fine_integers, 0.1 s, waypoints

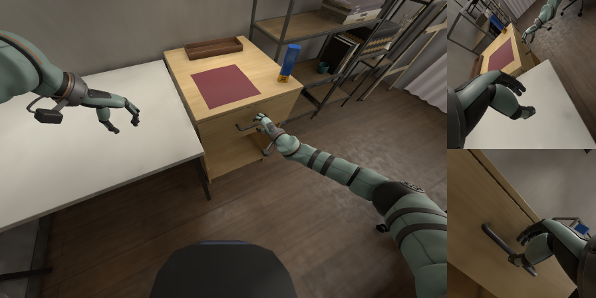R 678 -154 710, 63 29 -72, 66 30 69, 31, tips 13 18 105, 18 61 105, 3 61 105. L 485 268 923, -10 10 -99, -70 70 14, 35, tips 13 -15 104, 18 -63 105, 4 -63 105. Base. Head 0 42. Camera 214 1 1232, 54 0 -84, 0 -100 0
67841,-15423,71045,13989,21860,8792,3080,1271,1785,10465,1805,6102,10543,335,6149,10532,48460,26773,92255,11709,-28504,-1996,3488,1264,-1547,10443,1770,-6292,10502,382,-6298,10506,0,0,0,-10,7317

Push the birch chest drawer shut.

67448,-15552,71296,13971,21787,8791,3745,1271,1185,10465,1805,6703,10543,335,6706,10535,48506,26718,92270,11712,-28509,-1996,4176,1264,-947,10443,1770,-6892,10502,382,-6898,10506,-27,-30,1,-18,7286
